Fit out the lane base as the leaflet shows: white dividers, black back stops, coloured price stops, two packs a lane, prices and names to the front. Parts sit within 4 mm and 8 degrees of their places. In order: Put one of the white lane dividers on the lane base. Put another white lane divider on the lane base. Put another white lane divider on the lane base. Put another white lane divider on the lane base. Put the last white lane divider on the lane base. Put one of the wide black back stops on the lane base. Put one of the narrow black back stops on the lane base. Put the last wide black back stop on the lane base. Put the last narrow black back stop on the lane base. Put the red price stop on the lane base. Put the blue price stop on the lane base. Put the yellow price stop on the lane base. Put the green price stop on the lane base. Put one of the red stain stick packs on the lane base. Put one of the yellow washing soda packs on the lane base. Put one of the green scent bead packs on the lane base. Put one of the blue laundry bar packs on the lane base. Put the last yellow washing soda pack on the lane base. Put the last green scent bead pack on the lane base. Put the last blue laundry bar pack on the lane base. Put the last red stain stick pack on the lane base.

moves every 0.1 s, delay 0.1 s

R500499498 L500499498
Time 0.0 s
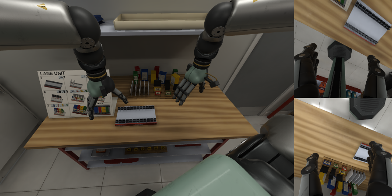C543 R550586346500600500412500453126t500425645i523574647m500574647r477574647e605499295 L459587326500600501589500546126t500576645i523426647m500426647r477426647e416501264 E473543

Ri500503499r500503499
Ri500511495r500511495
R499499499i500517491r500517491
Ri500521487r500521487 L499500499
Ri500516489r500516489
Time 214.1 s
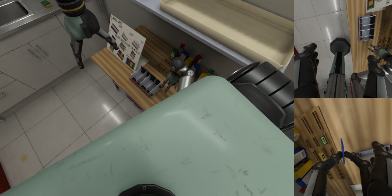C566 R544673354513599509411516458000t500493644i523579645m500505645r477582643e536633266 L452578329500600501585500552126t500576645i523426647m500426647r477426647e414492264 E469566

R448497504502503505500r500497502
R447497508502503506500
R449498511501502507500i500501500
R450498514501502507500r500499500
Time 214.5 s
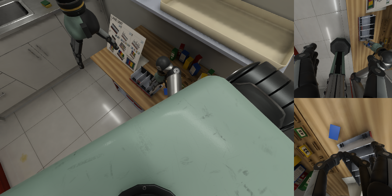C566 R522673357506599511408510463000t500493644i523577645m500506645r477579645e533632270 L452578329500600501585500552126t500576645i523426647m500426647r477426647e414492264 E469566

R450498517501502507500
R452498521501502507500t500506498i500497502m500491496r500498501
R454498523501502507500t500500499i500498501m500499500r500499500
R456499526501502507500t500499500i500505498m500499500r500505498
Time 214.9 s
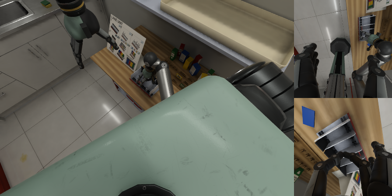C566 R500673365497599512406501466000t500493644i523577646m500506645r477577646e529631281 L452578329500600501585500552126t500576645i523426647m500426647r477426647e415492264 E469566

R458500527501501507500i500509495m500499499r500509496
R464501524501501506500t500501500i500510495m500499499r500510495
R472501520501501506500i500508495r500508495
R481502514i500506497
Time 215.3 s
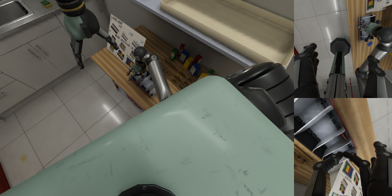C566 R483674376489599513405493468000t500492644i523585641m500507645r477586642e528627293 L452578329500600501585500552126t500576645i523426647m500426647r477426647e415492264 E469566

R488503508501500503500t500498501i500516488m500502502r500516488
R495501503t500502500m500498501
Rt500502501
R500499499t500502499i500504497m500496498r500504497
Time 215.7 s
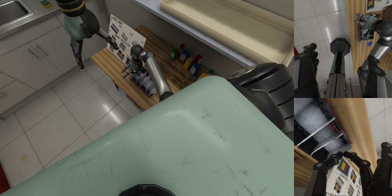C566 R478675380485598513406490468000t500492645i523600631m500508647r477600631e528626296 L452578329500600501585500552126t500576645i523426647m500426647r477426647e415492264 E469566

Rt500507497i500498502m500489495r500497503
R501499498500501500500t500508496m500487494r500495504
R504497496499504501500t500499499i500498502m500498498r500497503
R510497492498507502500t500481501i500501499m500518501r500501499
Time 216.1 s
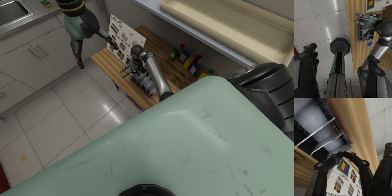C566 R479675380485598513405490470000t500493644i523600632m500506646r477598633e527626295 L452578329500600501585500552126t500576645i523426647m500426647r477426647e415492264 E469566

R519497486497513503500t500475501i500503498m500531501r500504496
R528498480496519504500t500471501m500529501
R536500475496526504500t500480500r500503498
R541502473497531504500r500502498
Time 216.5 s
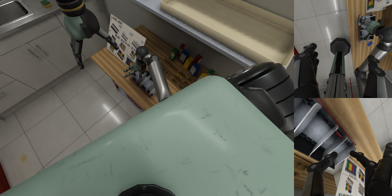C566 R488674373483598512402483492047t500469646i523602629m500533647r477598633e527630282 L452578329500600501585500552126t500576645i523426647m500426647r477426647e415492264 E469566

R543504473498533503500r500504496
R542505475499533501500
R540505476499533500500
R540506477499533500500
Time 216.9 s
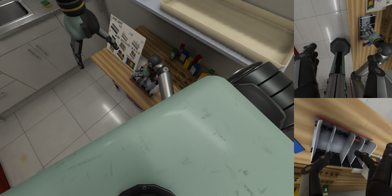C566 R507676363486597518411480540059t500461645i523602629m500537647r477602629e536633266 L452578329500600501585500552126t500576645i523426647m500426647r477426647e414492264 E469566

R540508477499533500500
R540508478499533499500
R539509479498533499500
R538511483496533500500
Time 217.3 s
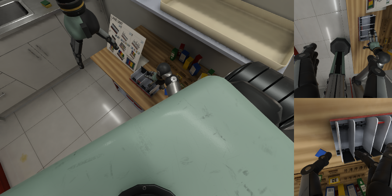C566 R524679354496598521441481579059t500461645i523602629m500538647r477603629e551633254 L452578329500600501585500552126t500576645i523426647m500426647r477426647e414492264 E469566

R534514489494532501500
R530515495492531502500
R525515501491527503500
R519515505490522503500
